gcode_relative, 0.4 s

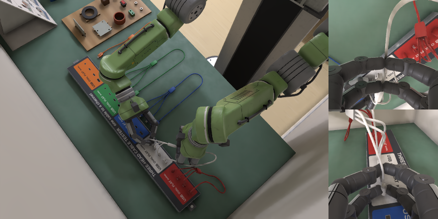R 601 -77 59, 33 85 -41, 93 -37 -1, 0, tips 18 -3 144, 18 5 145, -18 9 146, -18 -8 146. L 572 32 127, 6 -11 -99, 85 52 0, 0, tips 18 8 131, 18 -5 132, -18 -7 132, -18 6 132. Base. Camera 802 66 980, -32 -17 -93, -61 79 6

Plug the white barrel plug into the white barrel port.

T1 G91 G1 X1.1 Y-0.3 Z3.0
T2 M100 (thumb) 0.0 0.8 1.0
T2 M100 (index) 0.0 -2.0 1.0
T2 M100 (middle) 0.0 -1.0 1.0
T2 M100 (ring) 0.0 1.9 1.0
